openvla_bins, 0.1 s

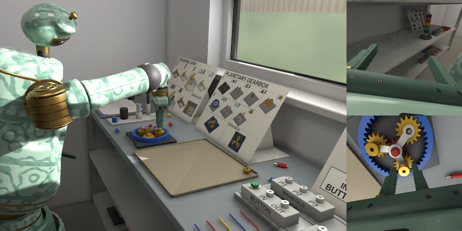R -58 30 1376, -1 95 30, -23 -30 93, 33. L -487 224 1480, 95 17 -28, -33 51 -80, 110. Base. Camera 1276, 1 -95 -30

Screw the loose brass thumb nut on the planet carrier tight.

128 128 128 128 128 128 0 128 128 128 128 128 128 255 128 128 128
